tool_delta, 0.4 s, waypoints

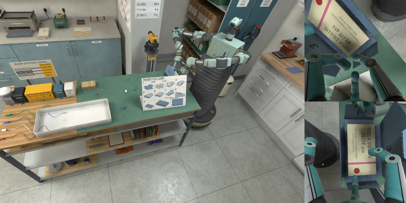R 389 1070 1463, 7 88 -48, -97 18 19, 127, tips 0 -99 137, 38 23 147, -61 35 147. L 405 1072 1325, -20 97 12, 98 20 3, 10, tips 0 0 146, 17 -9 108, -16 -10 108. Base. Camera 1162, 7 74 66, 100 -10 0

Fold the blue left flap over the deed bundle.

R458529490503503499501t500500499i500500500m500500500 L443512498513501535499t500500500i500500500m500500500 B500500500
